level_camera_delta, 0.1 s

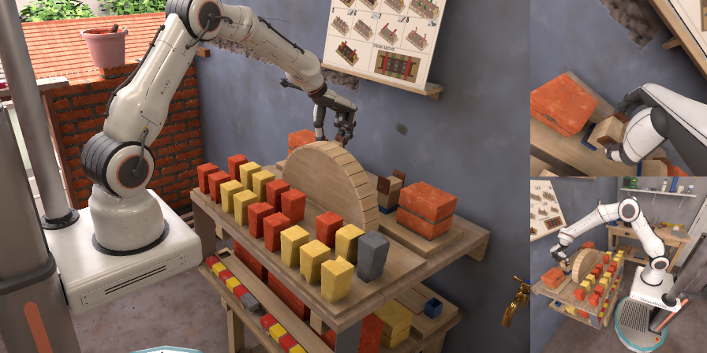R 223 548 1299, 8 99 -11, 81 0 58, 66, tips 21 23 177, 34 110 178, 9 110 178, -14 60 80, -31 59 72. Base. Camera 709, 0 46 89, 100 1 0

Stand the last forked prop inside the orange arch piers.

R500505500500500500485t502531494i499485498m499485496r500500500l501500500 B500500500
